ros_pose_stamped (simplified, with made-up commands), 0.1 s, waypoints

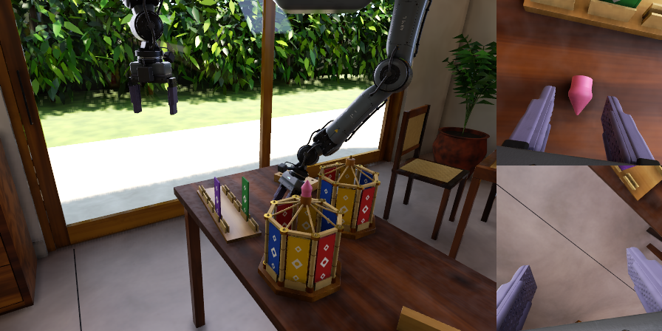R 311 -435 418, 0 0 -100, 0 100 0, 94. L 122 -91 42, 28 -43 -86, -83 -55 0, 50. Base. Camera 1113 -38 600, -91 -15 -38, -17 99 1
right_pose: {position: {x: 0.3107, y: -0.4351, z: 0.4175}, orientation: {x: 0.000, y: 1.000, z: 0.000, w: 0.000}}
right_gripper: {position: 0.0940}
left_pose: {position: {x: 0.1218, y: -0.0913, z: 0.0424}, orientation: {x: 0.849, y: -0.456, z: 0.234, w: 0.126}}
left_gripper: {position: 0.0495}
base: {forward: 0.0000, left: 0.0000, turn_left: 0.000}

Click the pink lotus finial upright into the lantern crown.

right_pose: {position: {x: 0.3106, y: -0.4351, z: 0.4176}, orientation: {x: 0.000, y: 1.000, z: 0.000, w: 0.000}}
left_pose: {position: {x: 0.1235, y: -0.0980, z: 0.0319}, orientation: {x: 0.848, y: -0.459, z: 0.232, w: 0.126}}
base: {forward: -0.0001, left: 0.0000, turn_left: 0.000}
